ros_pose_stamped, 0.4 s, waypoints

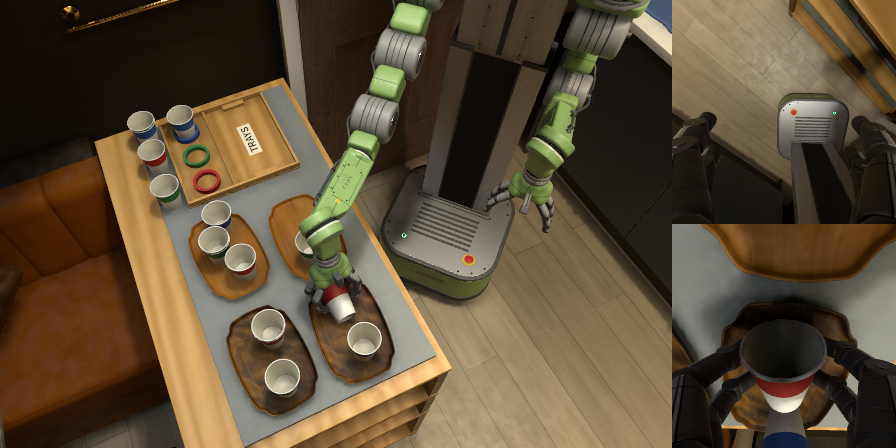R 707 -135 836, 12 16 -98, -81 59 0, 62, tips 18 -39 147, 18 39 147, -18 35 146, -18 -36 147. L 337 194 896, 0 0 -100, 0 -100 0, 126, tips 18 74 147, 18 -74 147, -18 -74 147, -18 74 147. Base. Camera 1179 118 2048, -46 -24 -85, -42 91 -2
right_pose: {position: {x: 0.7066, y: -0.1351, z: 0.8359}, orientation: {x: -0.452, y: 0.886, z: 0.046, w: 0.090}}
right_gripper: {position: 0.0621}
right_thumb: {thumb_x: 0.0184, thumb_y: -0.0392, thumb_z: 0.1468}
right_index: {index_x: 0.0184, index_y: 0.0389, index_z: 0.1467}
right_middle: {middle_x: -0.0184, middle_y: 0.0350, middle_z: 0.1465}
right_ring: {ring_x: -0.0184, ring_y: -0.0356, ring_z: 0.1465}
left_pose: {position: {x: 0.3368, y: 0.1936, z: 0.8962}, orientation: {x: 1.000, y: 0.000, z: 0.000, w: 0.001}}
left_gripper: {position: 0.1261}
left_thumb: {thumb_x: 0.0184, thumb_y: 0.0740, thumb_z: 0.1466}
left_index: {index_x: 0.0184, index_y: -0.0741, index_z: 0.1465}
left_middle: {middle_x: -0.0184, middle_y: -0.0741, middle_z: 0.1465}
left_ring: {ring_x: -0.0184, ring_y: 0.0741, ring_z: 0.1465}
base: {forward: 0.0000, left: 0.0000, turn_left: 0.000}

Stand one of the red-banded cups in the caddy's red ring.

right_pose: {position: {x: 0.6985, y: -0.1484, z: 0.9407}, orientation: {x: -0.488, y: 0.872, z: -0.038, w: 0.021}}
right_gripper: {position: 0.0468}
right_thumb: {thumb_x: 0.0184, thumb_y: -0.0371, thumb_z: 0.1467}
right_index: {index_x: 0.0184, index_y: 0.0359, index_z: 0.1466}
right_middle: {middle_x: -0.0184, middle_y: 0.0317, middle_z: 0.1458}
right_ring: {ring_x: -0.0184, ring_y: -0.0329, ring_z: 0.1458}
left_pose: {position: {x: 0.3369, y: 0.1935, z: 0.8962}, orientation: {x: 1.000, y: 0.000, z: 0.000, w: 0.001}}
